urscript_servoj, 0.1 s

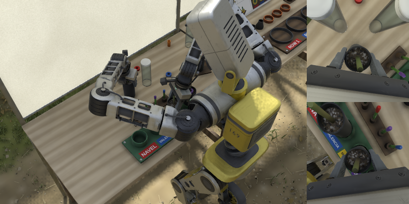R joints 125 0 -119 125 -89 37 52, 264 71 103, 10 28 -95, 94 -34 -1, 57. L joints 103 38 -114 93 -78 57 -10, 510 131 92, 15 -26 -95, -87 -50 0, 57. Torso joints 417. Base. Camera -386 707 1261, 49 -39 -78, -65 -76 -3
servoj([2.1856, 0.0005, -2.0689, 2.1867, -1.5507, 0.6421, 0.9123]) # right
rq_move(122) # right
servoj([1.7942, 0.6600, -1.9831, 1.6249, -1.3540, 0.9938, -0.1680]) # left
rq_move(122) # left
set_torso([0.417])
set_base([0.000, 0.000, 0.0000])

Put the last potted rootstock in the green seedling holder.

servoj([2.1844, -0.0003, -2.0705, 2.1865, -1.5531, 0.6414, 0.9134]) # right
rq_move(129) # right
servoj([1.7977, 0.6614, -1.9807, 1.6244, -1.3507, 0.9988, -0.1699]) # left
rq_move(129) # left
set_base([0.000, 0.000, 0.0001])
